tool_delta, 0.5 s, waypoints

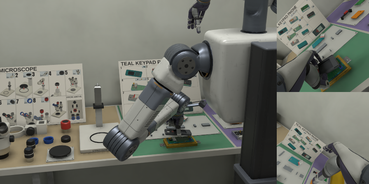R 246 279 1633, 0 100 0, -17 0 98, 96, tips 15 -12 123, 21 106 124, 4 106 125, -13 107 122, -28 104 102. L 165 704 1452, 1 100 0, 3 0 -100, 28, tips 17 -18 107, 16 -77 108, 6 -44 63, -10 -43 56, -21 -42 51. Base. Camera 1530, 0 33 94, 100 1 0

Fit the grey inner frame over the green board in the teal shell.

R500500500 L509512506500499485485t500494499i501508497m500500500r500500501l500500500 B500500500
